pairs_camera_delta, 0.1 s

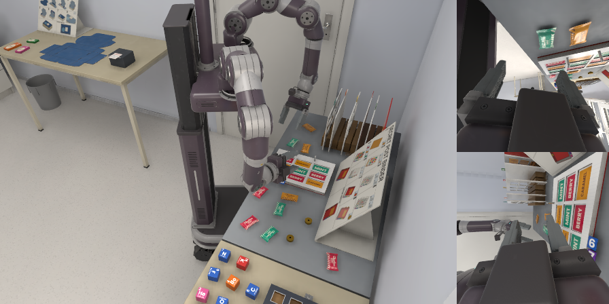R 246 32 1273, 75 -28 60, 7 93 35, 48. L 277 -126 1529, -35 92 14, 59 34 -74, 94. Base. Camera 1016, -5 -75 -66

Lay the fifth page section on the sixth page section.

R: position x=+21 y=-32 z=+10 rotation rx=-9.6 ry=-3.9 rz=-8.6 | L: position x=+0 y=+0 z=+0
